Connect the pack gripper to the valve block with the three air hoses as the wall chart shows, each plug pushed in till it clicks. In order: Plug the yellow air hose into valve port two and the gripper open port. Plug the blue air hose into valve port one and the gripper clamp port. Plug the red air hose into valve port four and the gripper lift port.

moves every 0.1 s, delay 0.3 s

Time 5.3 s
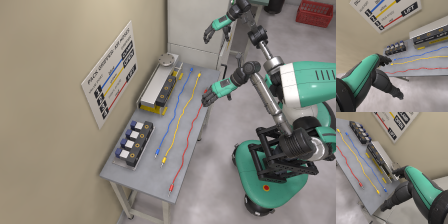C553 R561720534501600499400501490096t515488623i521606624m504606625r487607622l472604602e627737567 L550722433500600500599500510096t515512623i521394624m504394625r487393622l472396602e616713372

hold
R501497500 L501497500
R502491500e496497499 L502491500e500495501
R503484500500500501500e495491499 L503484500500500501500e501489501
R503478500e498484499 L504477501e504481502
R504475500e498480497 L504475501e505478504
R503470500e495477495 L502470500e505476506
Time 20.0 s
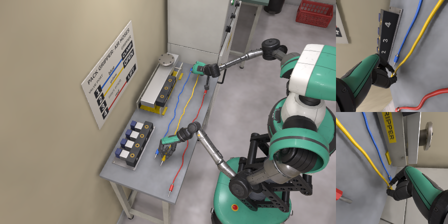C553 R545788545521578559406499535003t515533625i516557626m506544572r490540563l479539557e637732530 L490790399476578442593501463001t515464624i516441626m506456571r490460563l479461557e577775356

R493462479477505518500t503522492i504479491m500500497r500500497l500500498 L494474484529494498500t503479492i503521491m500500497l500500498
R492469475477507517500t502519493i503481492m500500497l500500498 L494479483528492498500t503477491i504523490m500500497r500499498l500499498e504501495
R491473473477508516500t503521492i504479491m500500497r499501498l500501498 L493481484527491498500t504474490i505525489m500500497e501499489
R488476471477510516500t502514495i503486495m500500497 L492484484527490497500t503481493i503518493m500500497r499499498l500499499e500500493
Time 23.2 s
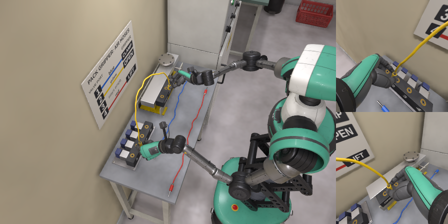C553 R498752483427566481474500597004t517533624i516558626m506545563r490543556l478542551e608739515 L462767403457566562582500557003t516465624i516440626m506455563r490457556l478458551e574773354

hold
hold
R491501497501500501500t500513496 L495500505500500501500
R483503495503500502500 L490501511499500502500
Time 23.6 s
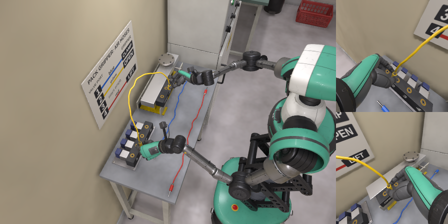C553 R498752483427566481474500597004t517533624i516558626m506545563r490543556l478542551e608739515 L462767403457566562582500557003t516465624i516440626m506455563r490457556l478458551e574773354

R478505493503500503500 L488503515
R479507494503500503500t502515495i502485495 L488504514499500501500e491493504
R485508496502500502500t501513496i501487496 L492505511499500501500e492494498
R492507497502500501500t502515495i502485495 L495504505t501486495i501514495e494496494
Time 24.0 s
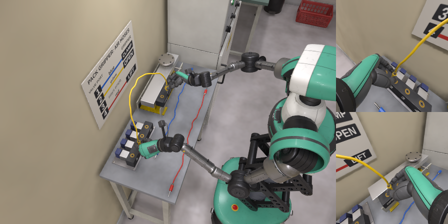C553 R494753482426565482474497597003t516533624i516558626m506545563r490543556l478542551e606739513 L460768405456565561582501557003t516465624i516440626m506455563r490457556l478458551e572773355

R497505498t501513496i502487495 Lt501488496i501512496e498499496
Rt501512496
L500499500
Ri502487496
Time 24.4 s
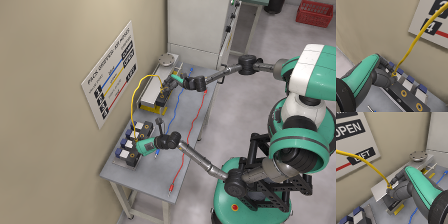C553 R488756480425564484474494596003t516533624i516558626m506545563r490543556l478542551e602740508 L457770409455566561582503557002t516465624i515440626m506455563r490457556l478458551e569770356

hold
hold
hold
hold
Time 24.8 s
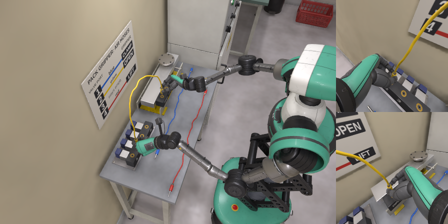C553 R488756480425564484474494596004t516533624i516558626m506545563r490543556l478542551e602741508 L457770409455566561582503557003t516465624i516440626m506455563r490457556l478458551e569770355

hold
hold
hold
hold
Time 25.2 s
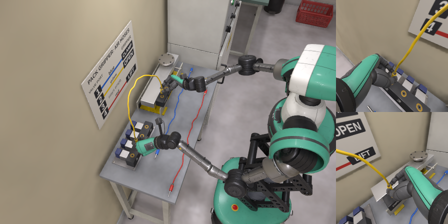C553 R488756480425564484474494596004t516533624i516558626m506545563r490543556l478542551e602741508 L457770409455566561582503557003t516465624i516440626m506455563r490457556l478458551e569770355

R501501500 L501501501499500501500
R501503500 L501503501498500502500
R501506500 L501506501
R500507500 L501507500
L501505500
Lt500488496
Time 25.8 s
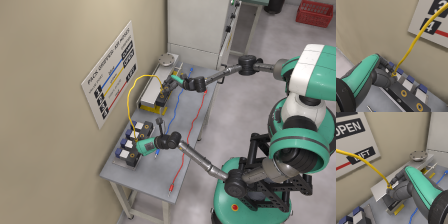C553 R488757480425564484474494596004t516533624i516558626m506545563r490543556l478542551e602741508 L457771410455566560582505557003t516465624i516440626m506455563r490457556l478458551e569770356

hold
hold
hold
R501501500t501515495i503485494 L500502500t501486495i502515495
